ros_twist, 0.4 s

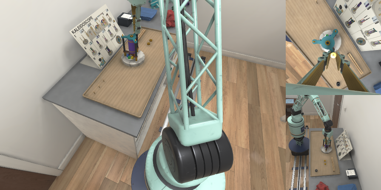R 775 -344 222, 0 1 -100, 97 -22 0, 24. Base. Camera 37 166 718, 46 -35 -82, -61 -79 0

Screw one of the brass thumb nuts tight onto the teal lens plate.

twist: {linear: {x: 0.000, y: 0.000, z: 0.000}, angular: {x: 0.00, y: 0.00, z: -1.02}}
gripper: {position: 0.014}
cmd_vel: {linear: {x: 0.000, y: 0.000}, angular: {z: 0.000}}
